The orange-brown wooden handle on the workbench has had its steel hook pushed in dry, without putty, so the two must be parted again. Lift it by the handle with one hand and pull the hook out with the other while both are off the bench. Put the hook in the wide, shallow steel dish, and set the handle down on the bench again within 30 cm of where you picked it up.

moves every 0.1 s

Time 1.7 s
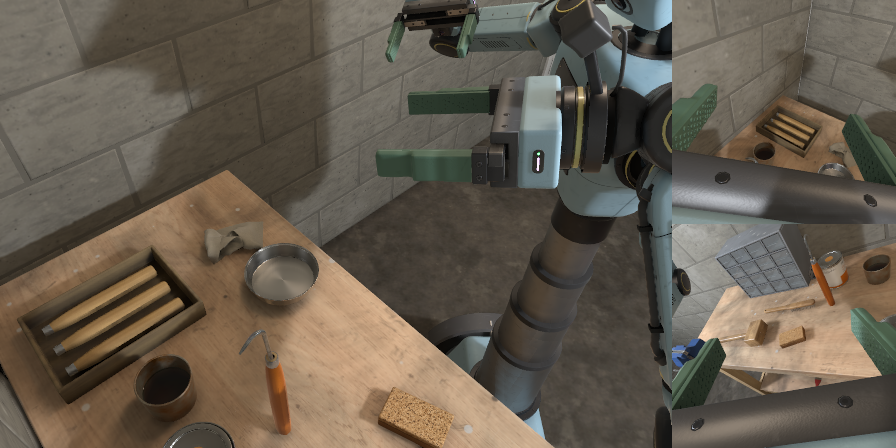C546 R534608448470533410412527539110e565646546 L511572346406521527531516594110e581622293

hold
L497503497
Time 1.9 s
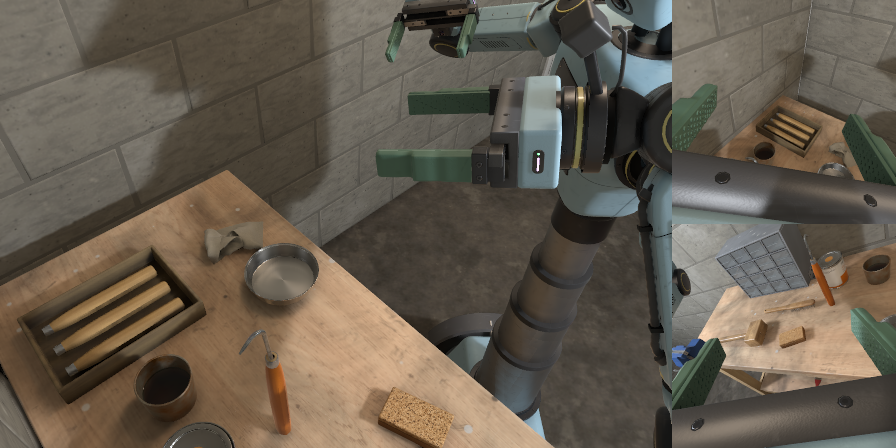C546 R534608448470533410412527539110e565646546 L511572346406521527531516594110e581622293

L492507492501499500500
L484515485501498499500
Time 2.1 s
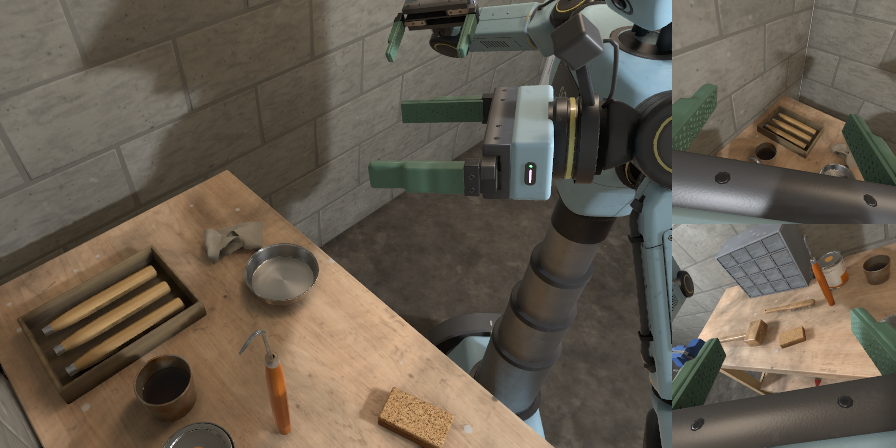C546 R534608448470533410412527539110e565646546 L509574344406521527530515594110e581624293

L477524478502497498500
L474533474502497498500
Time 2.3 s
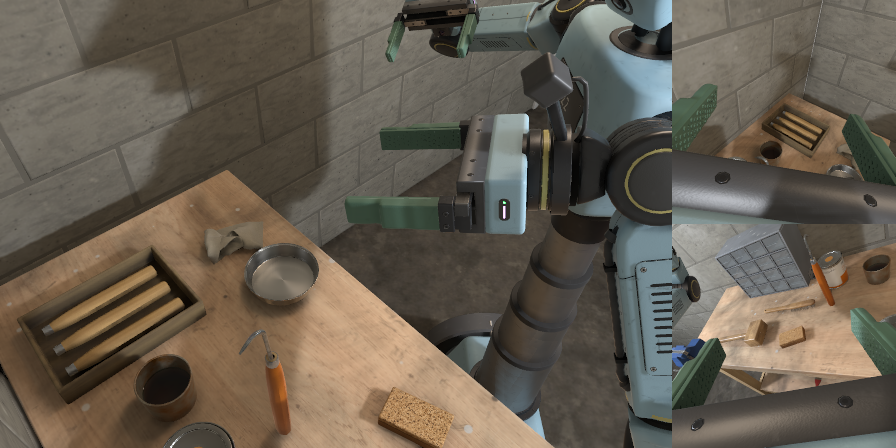C546 R534608448470533410412527539110e565646546 L504580339406522525528513595110e579630295

L474540474502497498500
L479545479502496499500
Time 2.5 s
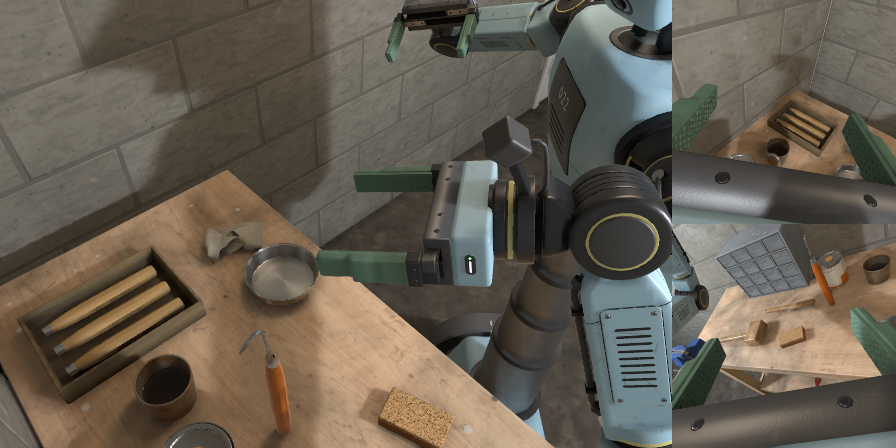C546 R534608448470533410412527539110e565646546 L498589333405522523526511596110e579640298

L485549485502496499500
L491552490501497499500
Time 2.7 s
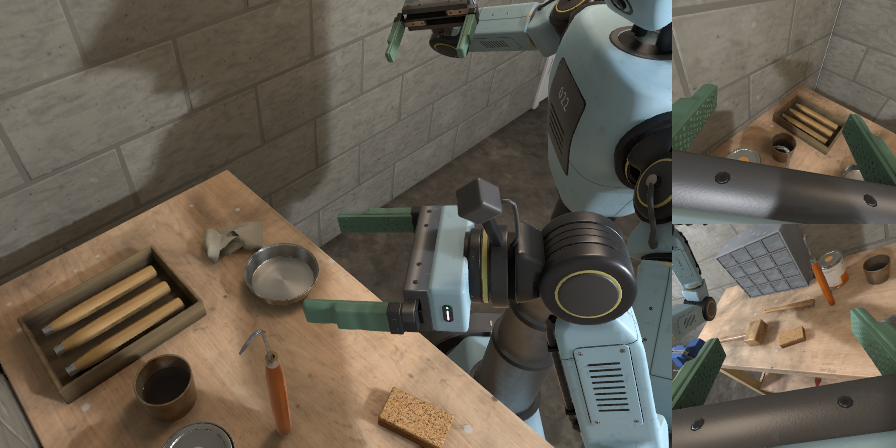C546 R534608448470533410412527539110e565646546 L496600330405523521524510597110e580650303

L495553493501497498500
L499555496502497498500
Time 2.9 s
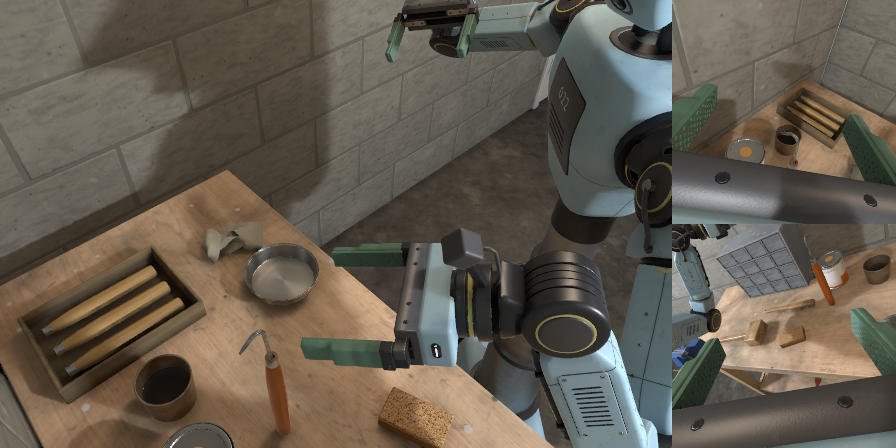C546 R534608448470533410412527539110e565646546 L495612329405524519522508597110e585660307

L501555499502497499500
L504554501501498499500
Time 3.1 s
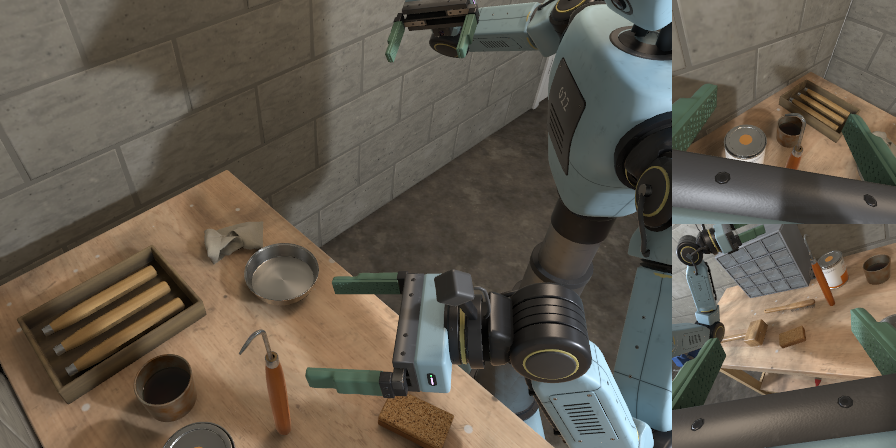C546 R534608448470533410412527539110e565646546 L495624329405524518520507598110e590669314

L508554504501498498500
L511553506502497498500
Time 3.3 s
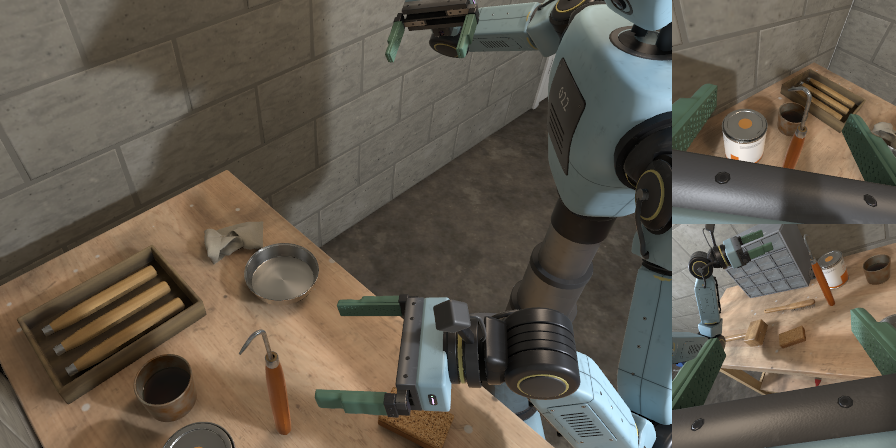C546 R534608448470533410412527539110e565646546 L497636330404525516518506598110e598676320

L514552509502497499500
L517551512502497499500
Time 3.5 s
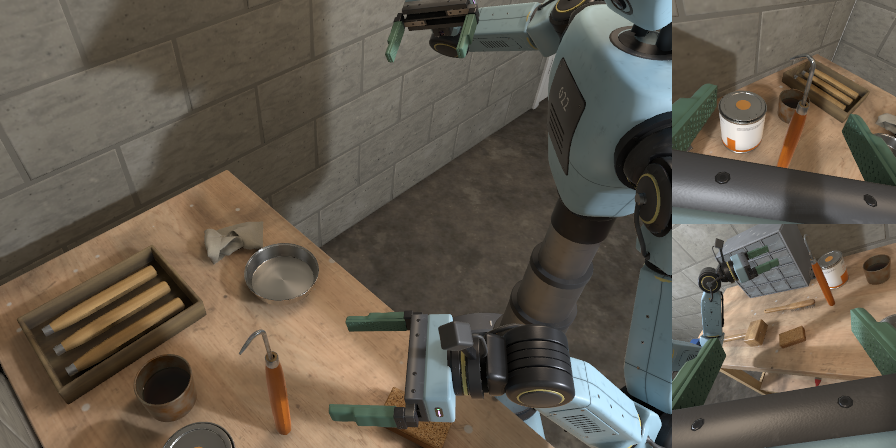C546 R534608448470533410412527539110e565646546 L501647332404525514516504599110e606682328

L521549514502497498500
L521546516502497498500
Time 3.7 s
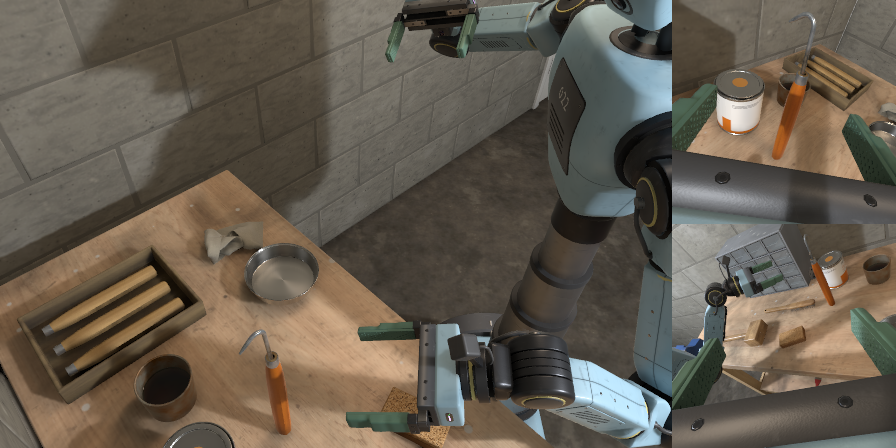C546 R534608448470533410412527539110e565646546 L505658335404526512513502599110e616686336

L519544517502497498496
L507541515
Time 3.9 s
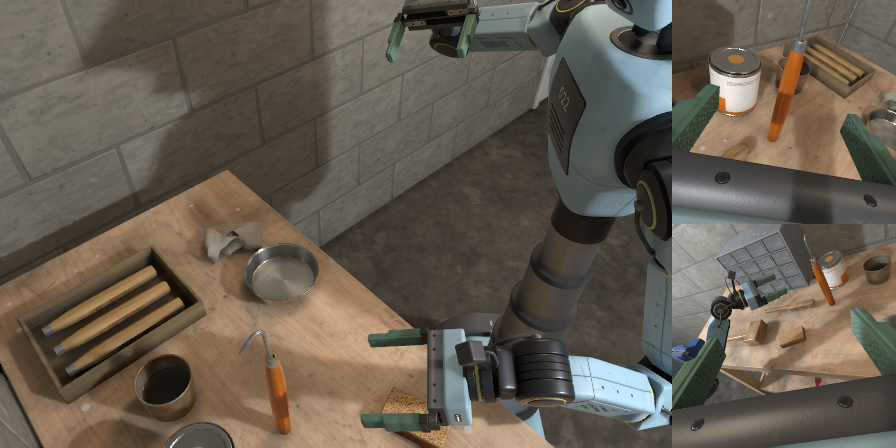C546 R534608448470533410412527539110e565646546 L509667339404527511511501599106e624687345

L491538511501499499495
L477537508501499499500
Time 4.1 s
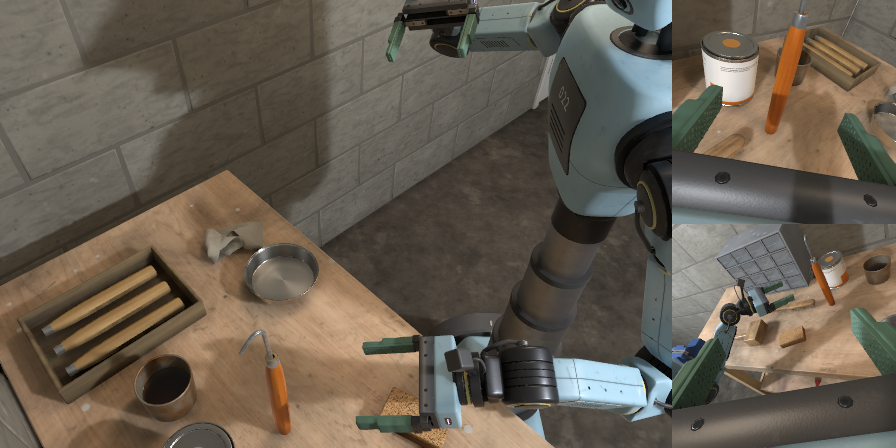C546 R534608448470533410412527539110e565646546 L506675341404527510510500599101e626688350

L468535506
L470528504
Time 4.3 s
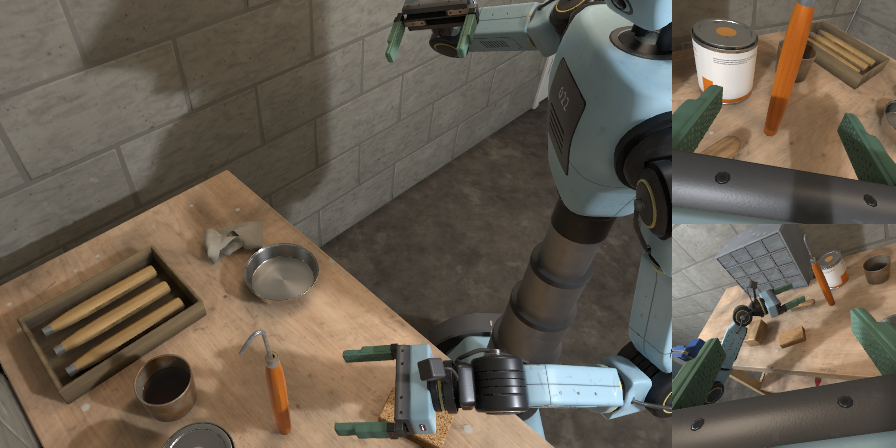C546 R534608448470533410412527539110e565646546 L498682342404527510510500599101e621690352

L480519502
L490510501
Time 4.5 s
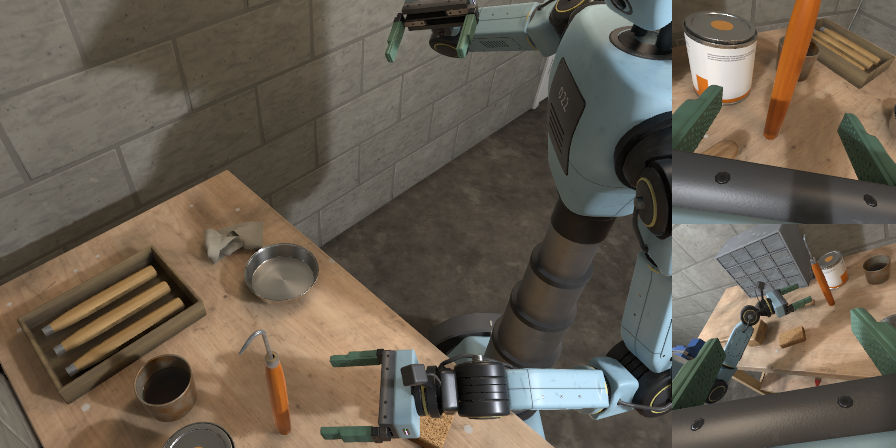C546 R534608448470533410412527539110e565646546 L494686342404527510510500599101e618691353

L496503500
L499501500
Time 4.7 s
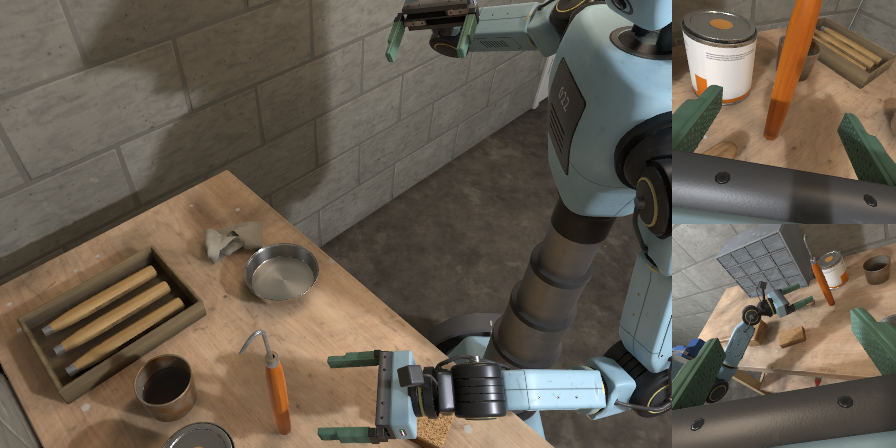C546 R534608448470533410412527539110e565646546 L494686342404527510510500599101e617691353

hold
L500500500500500500490
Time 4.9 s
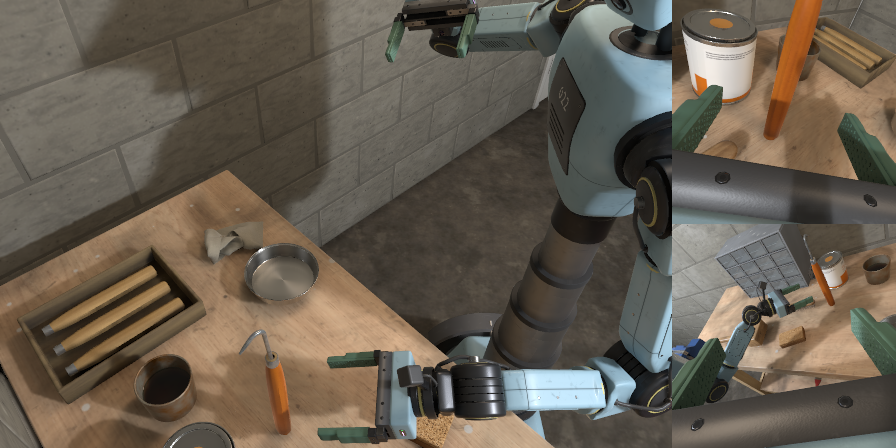C546 R534608448470533410412527539110e565646546 L494686342404527510510500599101e617691353

L497501501
L490504502500500500474
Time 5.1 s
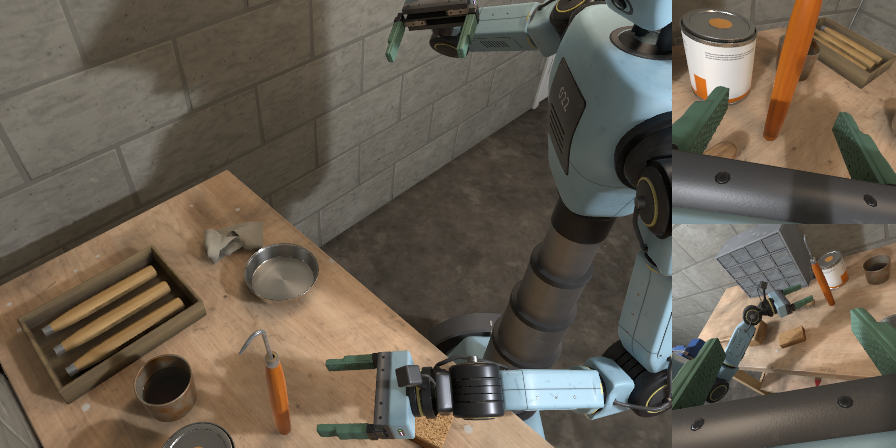C546 R534608448470533410412527539110e565646546 L493687343404527510510500599084e616691353

L481507503
L473511505500500500481
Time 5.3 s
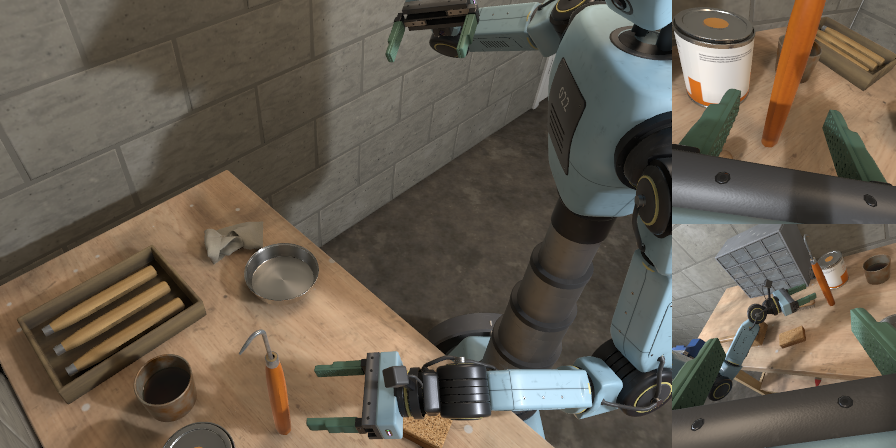C546 R534608448470533410412527539110e565646546 L488689343404527510510500599066e613691353

L468513505
L467512505500500500489
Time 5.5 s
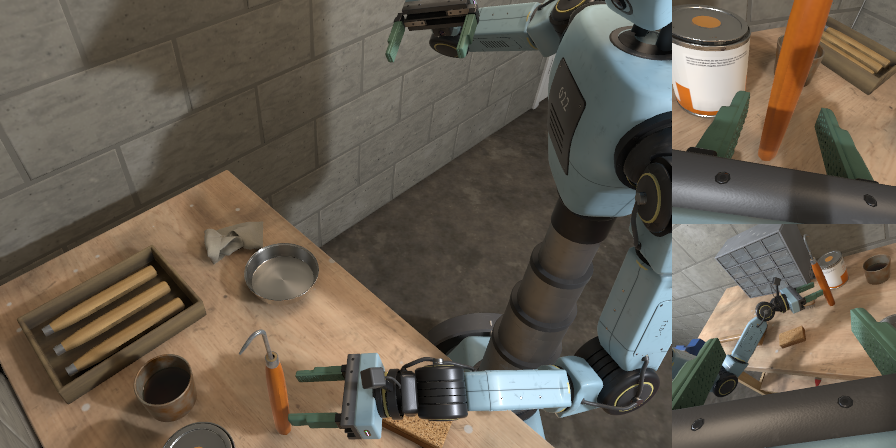C546 R534608448470533410412527539110e565646546 L480692344404527510510500599051e606692354

L469510504
L473508503500500500496
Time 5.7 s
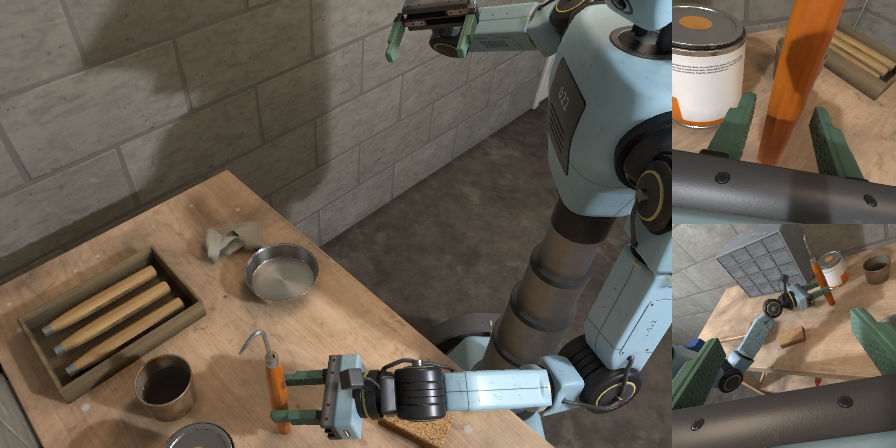C546 R534608448470533410412527539110e565646546 L474694345404527510511500599044e600692354

L480506502
L488504501
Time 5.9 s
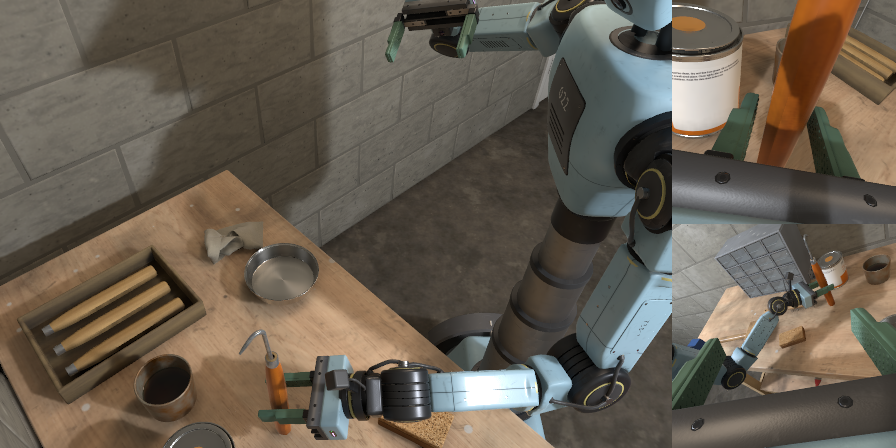C546 R534608448470533410412527539110e565646546 L470695346404527510511500599044e595691354

L494502500
hold
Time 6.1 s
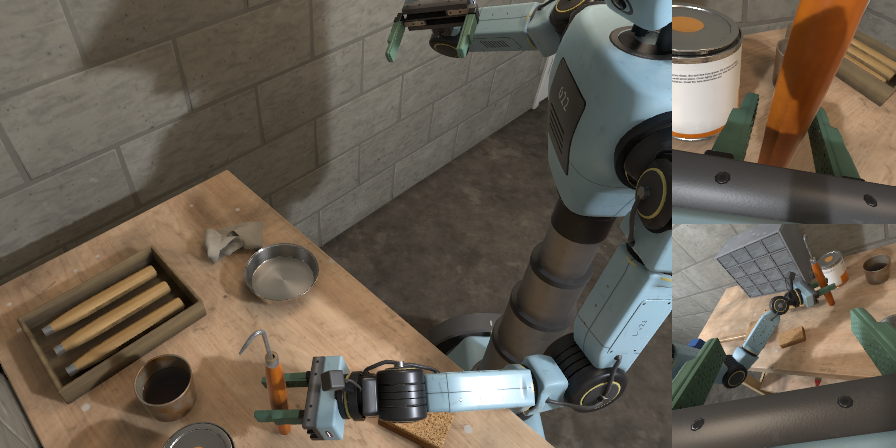C546 R534608448470533410412527539110e565646546 L469695346404527510511500599044e594691354

hold
L500499500500500500460
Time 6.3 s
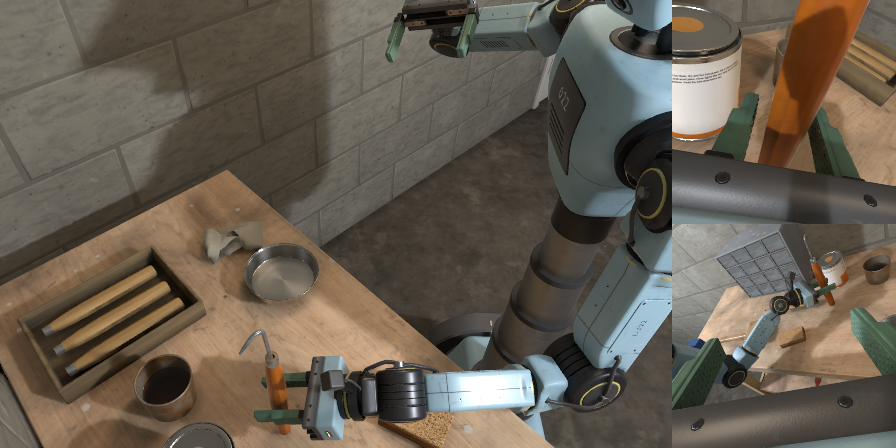C546 R534608448470533410412527539110e565646546 L469695346404527510511500599044e594691354

L500500500500500500460
L500500500500499500460
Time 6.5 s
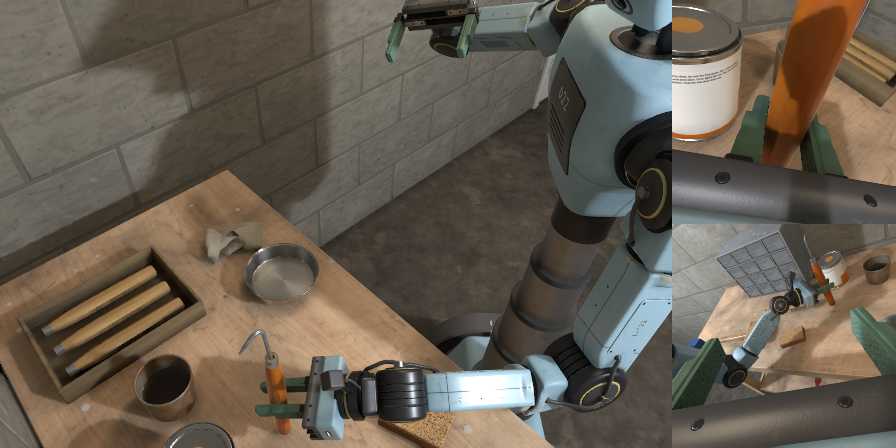C546 R534608448470533410412527539110e565646546 L469695346404527510510500599026e594691354

hold
hold
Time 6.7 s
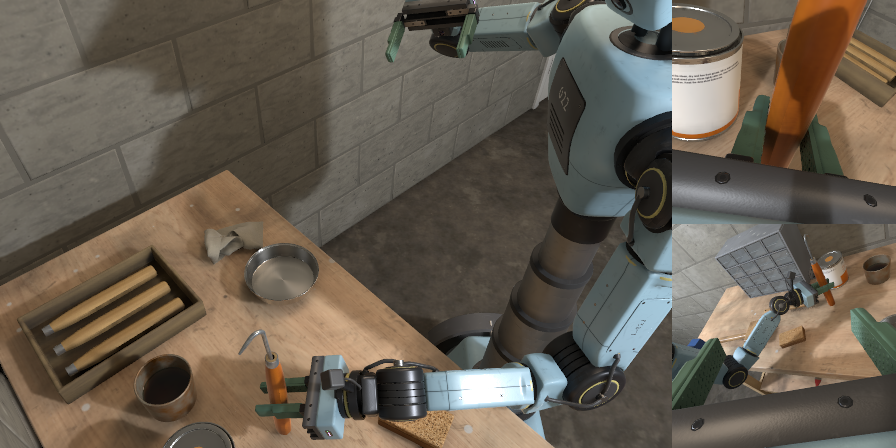C546 R534608448470533410412527539110e565646546 L469695346404527509510500600026e594691355

hold
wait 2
R498503497502500500500 L500493500
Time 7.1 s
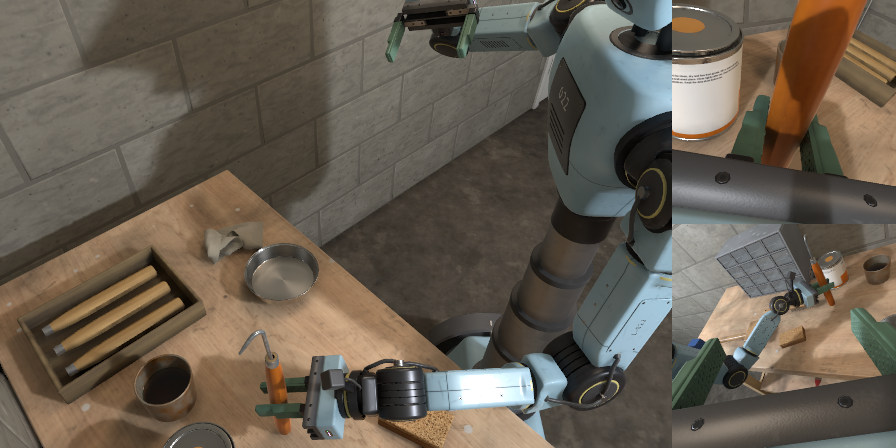C546 R534609448470533411412527539110e565646546 L469695346404527509510500600026e594691355

R495507494504500500493 L500484501
R491513490506499499500 L500475503498501500500
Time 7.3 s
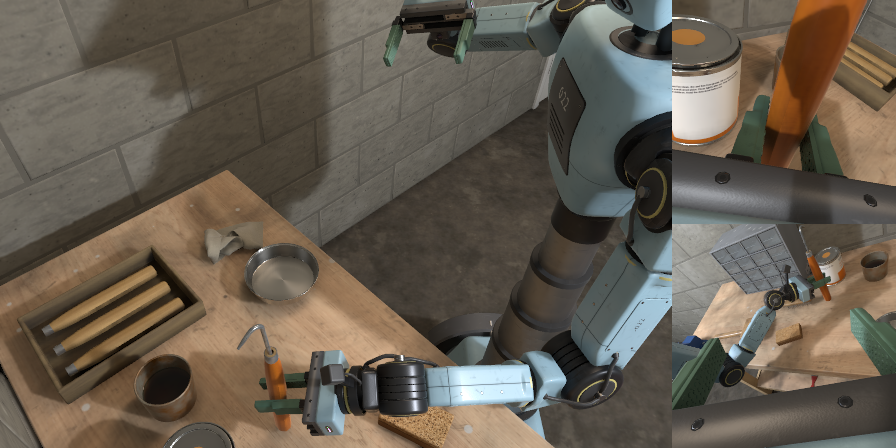C546 R532610446471537412412526540103e563645545 L469691346404527510510500600026e593691356

R488518488508499498488 L500473506495503501500
R486520486510499498500 L501479510491504502500
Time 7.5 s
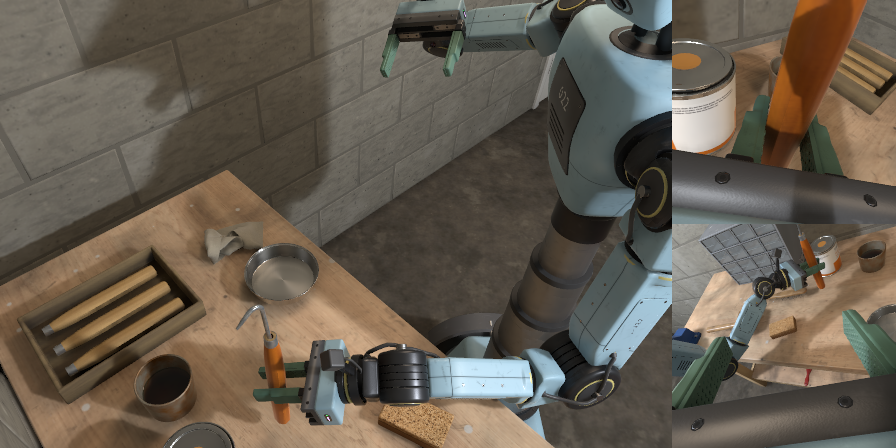C546 R529615444472543414412525541097e560644542 L469685348404527510512505599026e592691355

R485520485510499499494 L501488514487505503500
R486520485511499499500 L502494517485506504500
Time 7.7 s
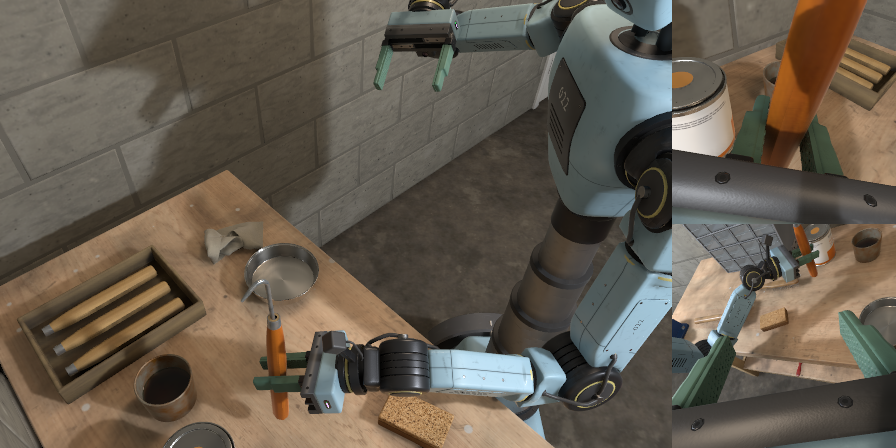C546 R526619440473550417412522542091e556644539 L469683351404526511516516597026e592691355

R486520487511500499494 L502497518484506504500
R485519488510500498500 L502498518484506504500
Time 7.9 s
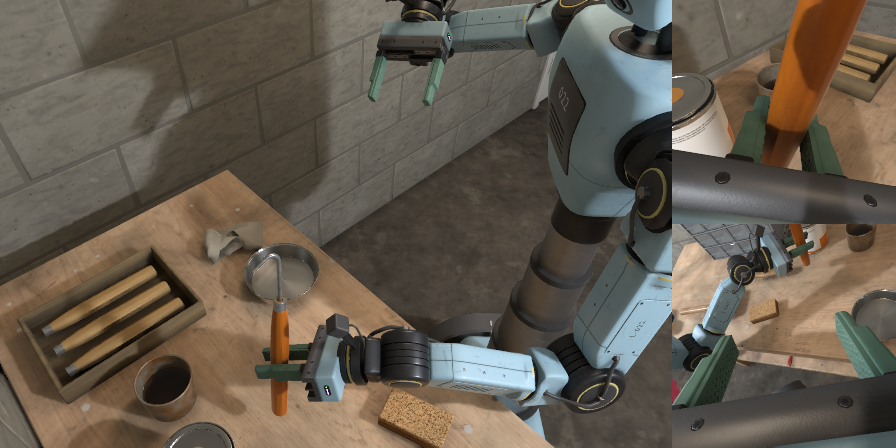C546 R523624437474557422412519544085e552642535 L470682355404525512519529594026e594691354

R485519488510499498494 L502498519485507504500
R486519489511499499500 L502497519485507504500
